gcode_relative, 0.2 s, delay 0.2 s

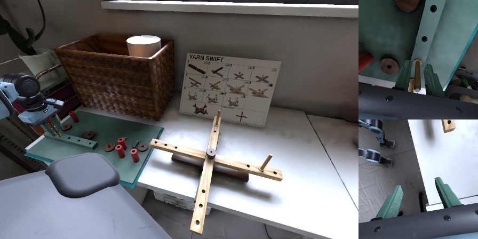R 533 -211 180, -13 33 -93, 93 37 0, 62. L 214 724 63, 0 0 -100, -90 -43 0, 25. Base. Head 39 41. Camera 202 53 509, 58 48 -66, 64 -77 0

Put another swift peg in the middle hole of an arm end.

T2 G91 G1 X0.0 Y-0.2 Z-0.7
